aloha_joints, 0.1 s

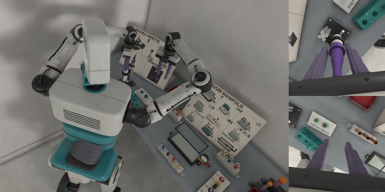R joints 142 45 -127 96 -55 91 -125, 444 -268 266, 0 0 -100, -27 -96 0, 42. L joints 119 -7 -126 56 -43 78 145, 533 -23 167, 0 0 -100, -99 -12 0, 46. Torso joints 308. Base. Camera -577 -281 1154, 67 6 -74, 26 -95 16
[2.076, -0.115, -2.201, 0.977, -0.757, 1.370, 2.526, 0.36, 2.477, 0.779, -2.210, 1.670, -0.968, 1.588, -2.177, 0.33, 0.308, 0.000, 0.000, 0.000]

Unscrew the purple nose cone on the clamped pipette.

[2.056, -0.101, -2.157, 0.972, -0.803, 1.392, 2.272, 0.40, 2.477, 0.778, -2.210, 1.670, -0.967, 1.588, -2.177, 0.33, 0.308, 0.000, 0.000, 0.000]
